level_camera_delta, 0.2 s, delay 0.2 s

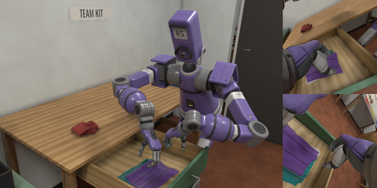R 41 645 919, -36 93 -2, 73 27 -63, 54, tips 15 12 125, 21 81 125, 4 82 125, -13 82 122. L 191 659 1050, 17 97 14, 80 -5 -59, 56, tips 15 -12 124, 21 -82 125, 4 -83 125, -13 -82 122. Base. Camera 1491, 1 35 94, 100 -3 0

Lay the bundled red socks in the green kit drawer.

R441451551500508484542t500475499i500521500m500523500r500522500 L509469486496500502540t500524499i500477499m500476500r500477499 B500500500
